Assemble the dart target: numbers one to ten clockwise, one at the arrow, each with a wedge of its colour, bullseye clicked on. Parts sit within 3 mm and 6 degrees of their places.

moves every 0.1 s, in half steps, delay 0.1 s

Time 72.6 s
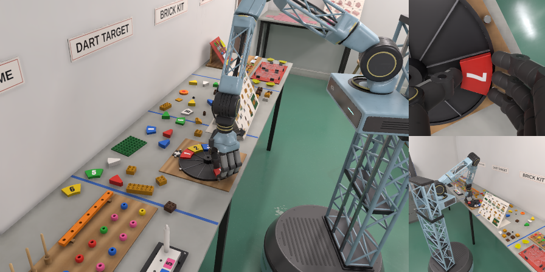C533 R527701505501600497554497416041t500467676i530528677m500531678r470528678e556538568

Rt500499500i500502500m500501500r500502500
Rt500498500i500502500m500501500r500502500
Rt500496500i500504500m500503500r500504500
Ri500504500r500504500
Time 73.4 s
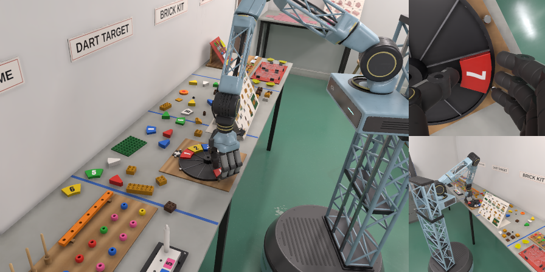C533 R527700505501600497554497416049t500463676i530534678m500535678r470535678e556538568

R496470505503504500500r500504500
R488456514503510500500i500503500
R468452531500522500500m500501500
R444460556500540500500
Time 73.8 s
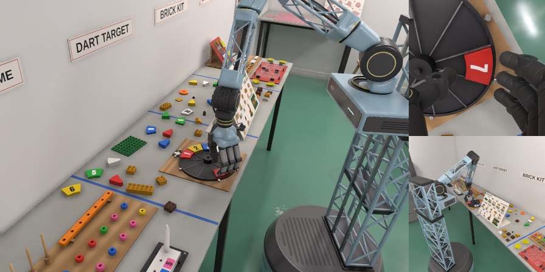C533 R526694507501600498550498413056t500459676i530538678m500539678r470539678e558533569

R424474576500556500500e519496546
R414486585500564500500
R412494589500566500500
R410498591501566502500
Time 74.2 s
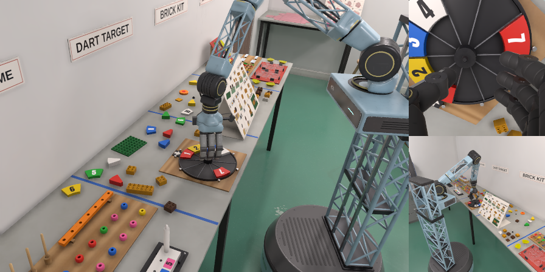C533 R511689522500600498513498401056t500459676i530539678m500539678r470539678e562532577

R410498591503566500500
R410500591503566500500e495526524
R409500589501566502500e494530522
R410500591501566502500
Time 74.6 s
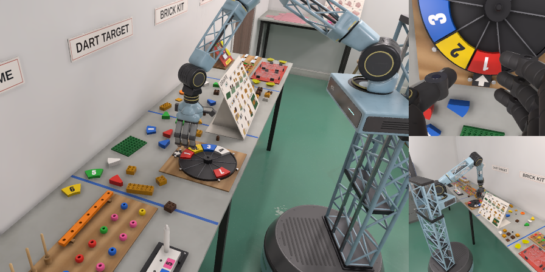C533 R492688541500600499466499406056t500459676i530539678m500539678r470539678e562536582

R410500591501564502500
R409498589501564502500
R410500591501566502500
R411500588501566502500
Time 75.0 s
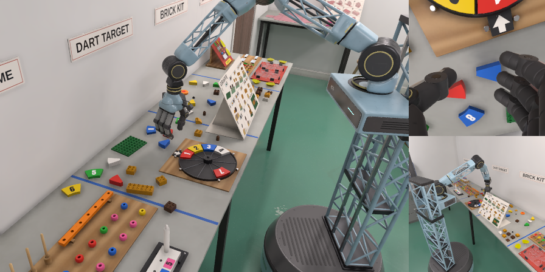C533 R474688559499600499428499431056t500459676i530539678m500539678r470539678e560543585

R411504588503566500500e474562499
R411506588503564500500
R419514582501558502500
R432524567501548502500
